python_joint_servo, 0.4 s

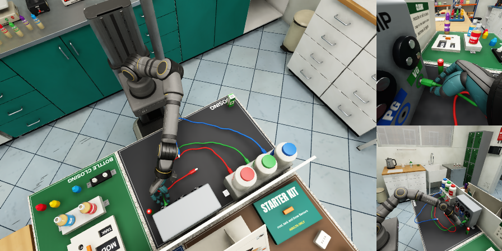R joints 143 -61 116 81 33 28 97, 668 -111 50, 69 7 -72, -7 -98 -17, 7, tips 13 25 105, 13 52 106, 5 37 62. Torso joints 535. Base. Camera 814 -18 899, -43 14 -89, 43 90 -6
arm.servo_j([2.495, -1.062, 2.021, 1.421, 0.570, 0.486, 1.686])
arm.gripper.move(0.007)
arm.move_thumb(0.013, 0.025, 0.105)
arm.move_index(0.013, 0.052, 0.106)
arm.move_middle(0.005, 0.037, 0.062)
torso.move(0.535)
base.move(0.000, 0.000, 0.000)

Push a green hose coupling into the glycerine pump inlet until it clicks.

arm.servo_j([2.496, -1.063, 2.021, 1.418, 0.570, 0.489, 1.686])
arm.gripper.move(0.000)
arm.move_thumb(0.013, 0.032, 0.105)
arm.move_index(0.014, 0.043, 0.106)
arm.move_middle(0.005, 0.037, 0.063)
